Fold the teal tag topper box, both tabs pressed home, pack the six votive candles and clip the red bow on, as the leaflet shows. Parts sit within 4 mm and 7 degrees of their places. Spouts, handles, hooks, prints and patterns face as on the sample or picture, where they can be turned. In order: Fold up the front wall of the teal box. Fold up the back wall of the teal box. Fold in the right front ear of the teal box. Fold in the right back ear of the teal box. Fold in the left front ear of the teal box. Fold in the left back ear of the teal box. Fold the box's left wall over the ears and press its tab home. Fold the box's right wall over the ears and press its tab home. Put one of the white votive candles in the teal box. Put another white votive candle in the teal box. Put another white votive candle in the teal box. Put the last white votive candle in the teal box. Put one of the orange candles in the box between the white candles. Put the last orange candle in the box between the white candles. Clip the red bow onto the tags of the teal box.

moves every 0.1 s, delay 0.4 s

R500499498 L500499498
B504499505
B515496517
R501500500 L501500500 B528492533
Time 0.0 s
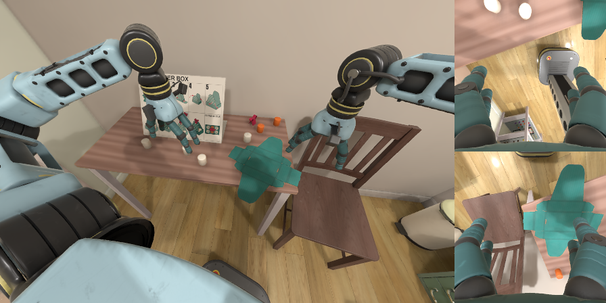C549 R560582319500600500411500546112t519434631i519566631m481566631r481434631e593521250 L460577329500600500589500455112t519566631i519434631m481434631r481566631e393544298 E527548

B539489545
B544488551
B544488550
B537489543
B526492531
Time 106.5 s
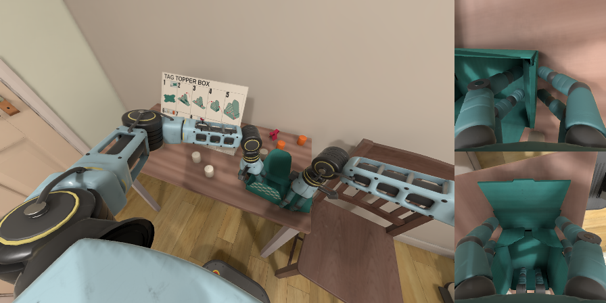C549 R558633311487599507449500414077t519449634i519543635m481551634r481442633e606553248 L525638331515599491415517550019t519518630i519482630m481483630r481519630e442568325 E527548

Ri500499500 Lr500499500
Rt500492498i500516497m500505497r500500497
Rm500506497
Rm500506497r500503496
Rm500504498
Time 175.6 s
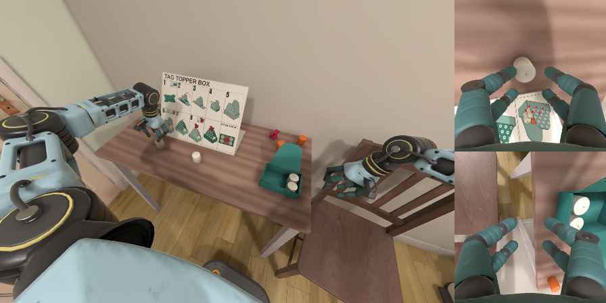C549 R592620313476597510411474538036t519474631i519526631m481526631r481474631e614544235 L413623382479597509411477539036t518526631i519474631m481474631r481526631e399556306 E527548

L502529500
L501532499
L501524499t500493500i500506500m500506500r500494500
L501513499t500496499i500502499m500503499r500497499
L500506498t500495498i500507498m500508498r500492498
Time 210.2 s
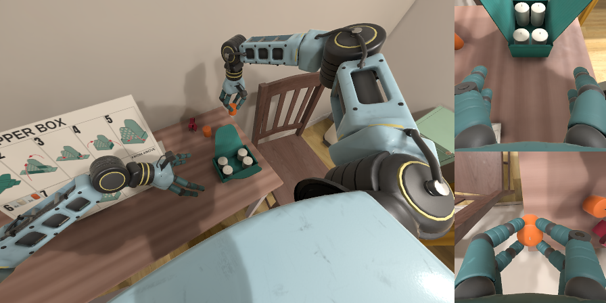C558 R507613377500600501410501456013t519485630i519515630m481516630r481483630e561541329 L468618300565570531544500410112t518567632i519434631m481434631r481566631e386580222 E471557

R537500432
R531500429
R522500428
R500500432
R478501437
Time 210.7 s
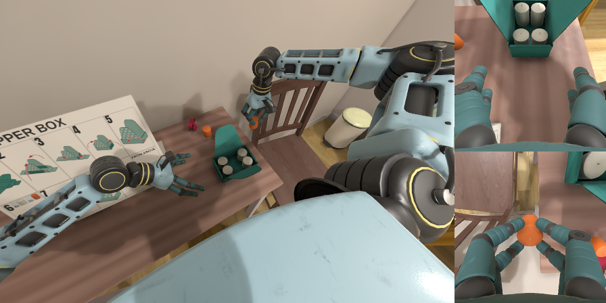C558 R528613357500600501410500456013t519485630i519515630m481516630r481483630e589542317 L468618300565570531544500410112t518567632i519434631m481434631r481566631e386580222 E471557

R457502444
R445502450
R440503452
R441503455
R457502466e452484532
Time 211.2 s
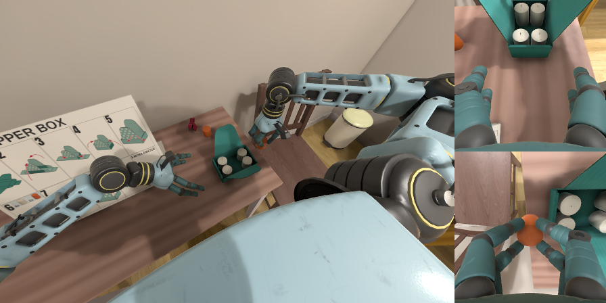C558 R530614331500600501410501456013t519485630i519515630m481516630r481483630e602550305 L468618300564570531544500410112t518567632i519434631m481434631r481566631e385580222 E471557

R475501479
R489500490
hold
hold
Rt499504499r500511496
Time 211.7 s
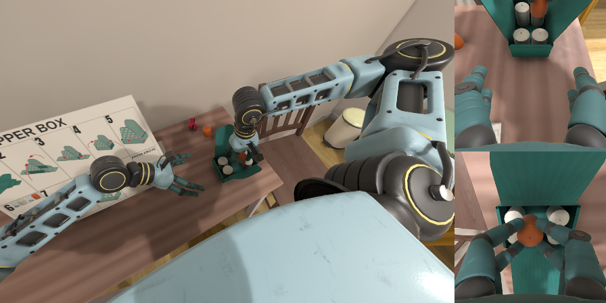C558 R510615315501600501410501456013t519485630i519515630m481516630r481483630e585543320 L468618300564570531544500410112t518567632i519434631m481434631r481566631e386580222 E471557

hold
hold
hold
R499499500
hold
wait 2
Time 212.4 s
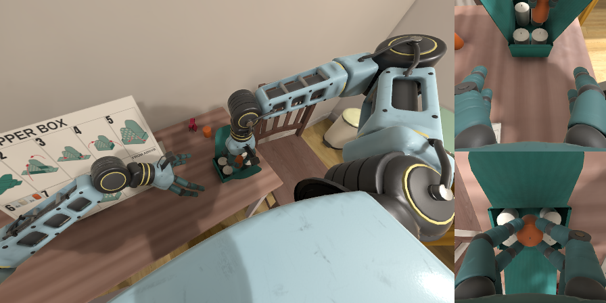C558 R508615313500600500410500456014t518485630i519515630m481516630r481483630e582542322 L468619300564570531544500410112t518567632i519434631m481434631r481566631e386580222 E471557

hold
R501506500
R502513500
R502519499
R502522499
R501523499
R500523499
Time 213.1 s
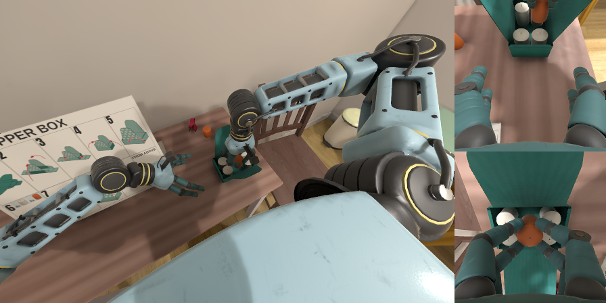C558 R508616314500600500410500456014t518485630i519515630m481516630r481483630e581542322 L468619300564570531544500410112t518567632i519434631m481434631r481566631e386580222 E471557

R500520499
R500516499
R501510499
Rt500504499i500494498m500493498r500508497
Rt500501499i500498499m500498499r500503499
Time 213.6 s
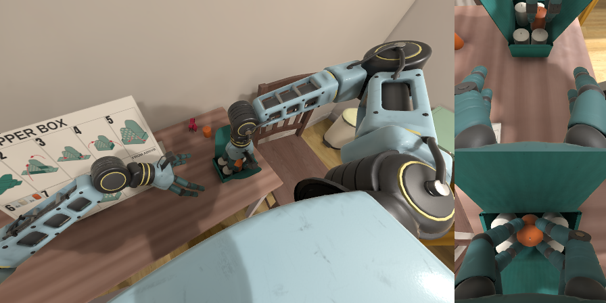C558 R508625314500600500410500456014t518485630i519515630m481516630r481483630e580545323 L468619300564570531544500410112t518567632i519434631m481434631r481566631e386580222 E471557

Rt500499500i500501500m500501500r500499500
Rt500497500i500503500m500503500r500497500
hold
hold
R500499499
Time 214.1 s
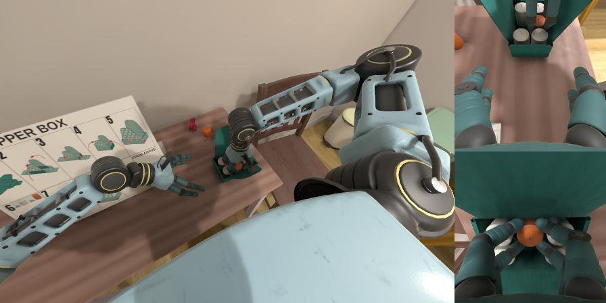C558 R508628314500600500410500456015t519484630i519515630m481517630r481483630e579546323 L468619300564570531544500410112t518567632i519434631m481434631r481566631e386580222 E471557

R500495498r500501500
R500491499
R500487499
R500486499m500499500
R500483499t500498500i500502500m500500501r500499500
R503482501t500493501i500507501m500505501r500494501
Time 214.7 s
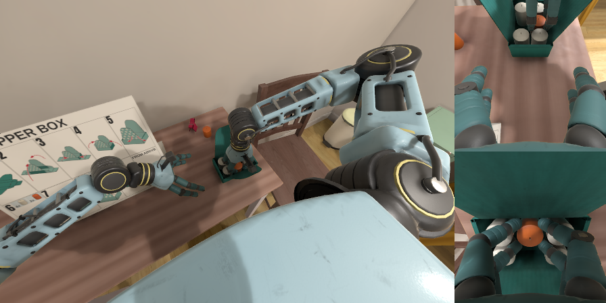C558 R508628314500600500410500456020t519482630i519518630m481520630r481480630e579546323 L468619300564570531544500410112t518567632i519434631m481434631r481566631e386580222 E471557

R518484512t500493501i500507501m500506501
R536488523i500506501r500495501
R551491532m500503500r500497500
R557493537t500499500m500502500
R558494540
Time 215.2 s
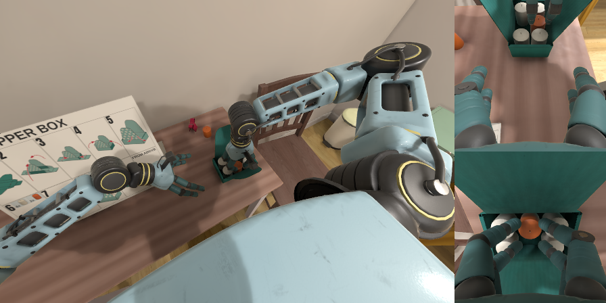C558 R509623314500600500410500456024t519479630i519520630m481520631r481480630e581545322 L468619300564570531544500410112t518567632i519434631m481434631r481566631e386580222 E471557

R553494544
R536495551
R516496559
R496498564
R481499565e462485538
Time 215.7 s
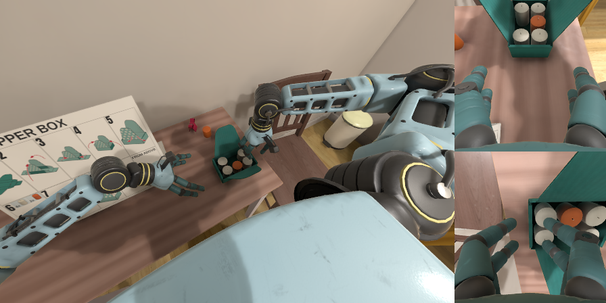C558 R525619326499600500410499456035t519474631i519525631m481526631r481474631e599549309 L468619300564570531544500410112t518567632i519434631m481434631r481566631e385580222 E471557

R472499565e454484541
R469498565e449484539
R468498564
R466498564
R463499562
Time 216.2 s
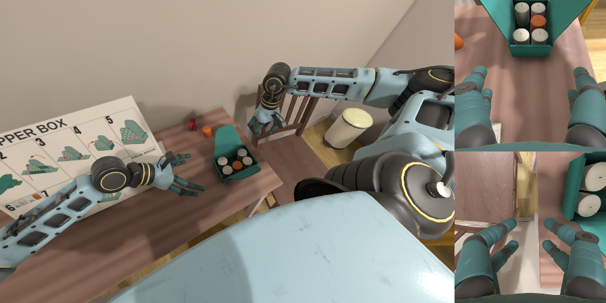C558 R532618349500600499410499456035t519474631i519525631m481526631r481474631e597548311 L468619300564570531544500410112t518567632i519434631m481434631r481566631e386580222 E471557

R458499555
R450501532
R443501505
R440502481
R440503465
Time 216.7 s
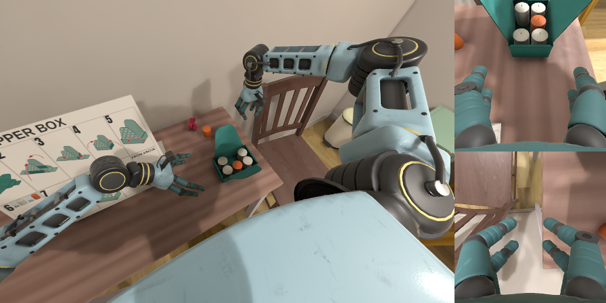C558 R520617374501600499410500456035t519474631i519525631m481526631r481474631e575543325 L468618300564570531544500410112t518567632i519434631m481434631r481566631e386580222 E471557

R442503458e470495503
R443503455
R443503455
R446503456
R461502467
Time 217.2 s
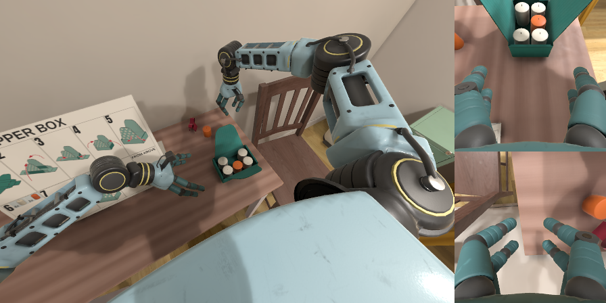C558 R499618377501600500410500456035t519474631i519525631m481526631r481474631e557544330 L468618300564570531544500410112t518567632i519434631m481434631r481566631e386580222 E471557

hold
hold
R498500497
hold
hold
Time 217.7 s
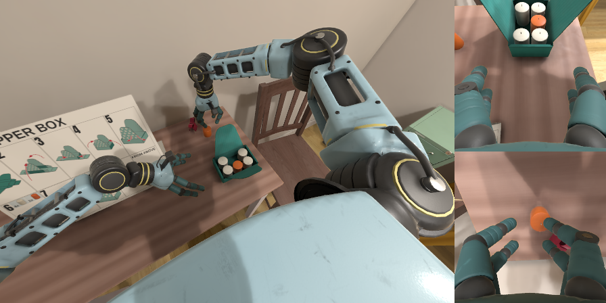C558 R478619361501600500410501456035t519474631i519525631m481526631r481474631e545543330 L468618300564570531544500410112t518567632i519434631m481434631r481566631e386580222 E471557

R500513499
R500525499
R500528500
R501521500t500506500i500494500m500494500r500505500
R501512500t500505500i500496500m500496500r500504500
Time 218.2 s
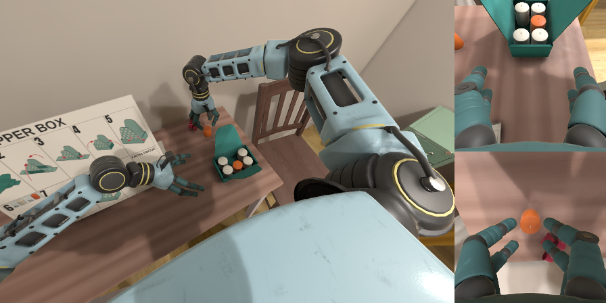C558 R476619359500600500410500456035t519474631i519525631m481526631r481474631e544543330 L468618300564570531544500410112t518567632i519434631m481434631r481566631e386580222 E471557

R501506499t500504499i500493498m500493498r500507499
Rt500504500i500496500m500495500r500504500
Rt500505500i500496500m500495500r500504500
Ri500497501r500503501
Rt500504500i500496500m500496500r500504500
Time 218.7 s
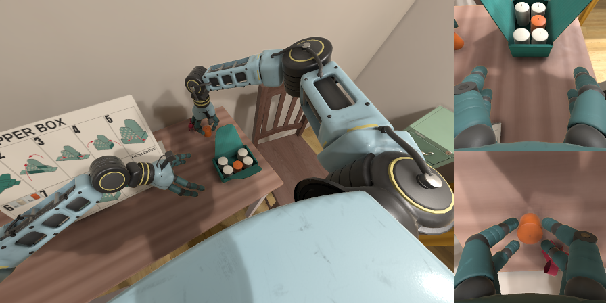C558 R476627359500600500410500456028t519478631i519522631m481523631r481477631e542547330 L468618300564570531544500410112t518567632i519434631m481434631r481566631e386580222 E471557

Rt500499500i500501500m500501500r500504500
R501499499t500503499i500496499m500496499r500504499
R501495499t500506498i500491497m500490497r500508497
R501487499
R504469502
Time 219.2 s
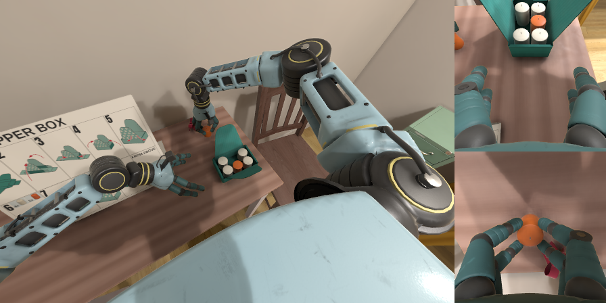C558 R476628359500600500410500456019t519483631i519518631m481518631r481482631e542547330 L468618300564570531544500410112t518567632i519434631m481434631r481566631e386580222 E471557

R511454507
R526456519
R541469530t500506498i500491497m500491497r500508497
R553484539i500490496m500489495r500510496
R558493544t499507497i500489496m500488495r500511496
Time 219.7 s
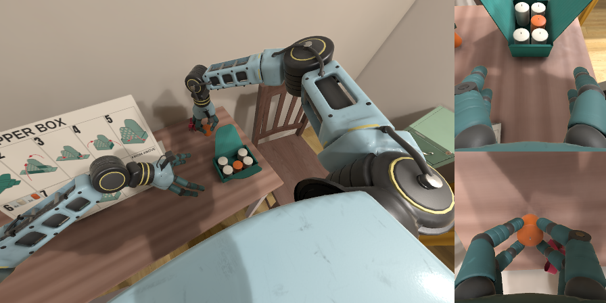C558 R476625359500600500410500456016t519484631i519516631m481516631r481484631e543546330 L468618300565570531544500410112t518567632i519434631m481434631r481566631e386580222 E471557

R560498545
R561499542
R563499526e531501495
R562499505e543497490
R555499477t500506498i500491496m500490496r500510496
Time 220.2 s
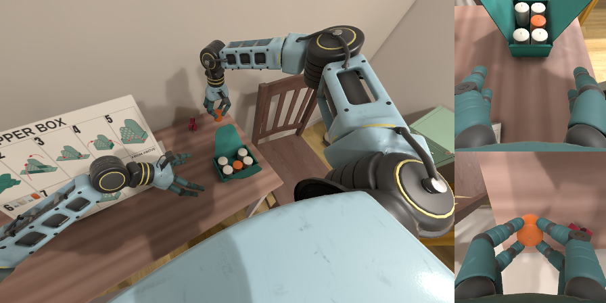C558 R491613371500600500410500456014t519485630i519515630m481515630r481484630e554542330 L468618300565570531544500410112t518567632i519434631m481434631r481566631e386580222 E471557

R546499454t500504499i500494498m500493498r500507498
R539499439t500505498i500493497m500492497r500508497
R534499432t499506498i500491496m500490496r500510496
R533499430t499507498i500489496m500489496r500511496
R532499429
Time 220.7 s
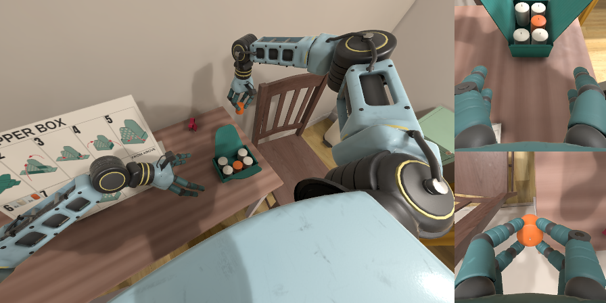C558 R515613380500600500410500456014t519485630i519515630m481515630r481484630e569542327 L468618300565570531544500410112t518567632i519434631m481434631r481566631e386580221 E471557

R529500428
R521500429
R498500436
R472501445
R449502457e470485531
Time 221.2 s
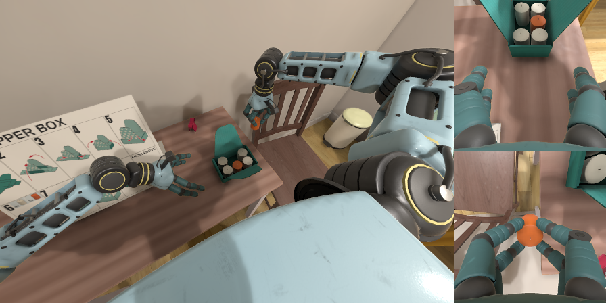C558 R531613353500600501410500456014t519485630i519515630m481516630r481484630e597547310 L468618300565570531544500410112t518567632i519434631m481434631r481566631e386580222 E471557

R435502466e451475545
R430502471
R432502473
R449501480
R470501487
